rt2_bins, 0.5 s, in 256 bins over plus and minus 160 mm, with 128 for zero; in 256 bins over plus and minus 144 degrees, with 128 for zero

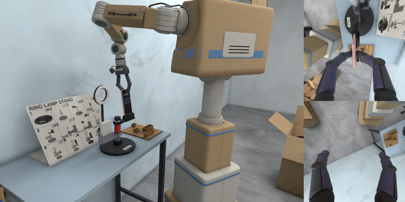R 352 -337 608, 1 0 -100, 0 100 0, 126, tips 0 -74 146, 0 74 147. L 349 331 305, -16 -9 -98, 86 47 -18, 1, tips 0 9 144, 0 -9 144. Base. Camera -756 763 555, 85 -47 -25, -48 -88 3

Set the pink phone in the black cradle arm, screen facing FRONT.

0 128 128 128 128 128 128 0 128 128 128 128 128 128 126 127 120 128 128 128 255 128 128 128 128 128 128 128 128 128
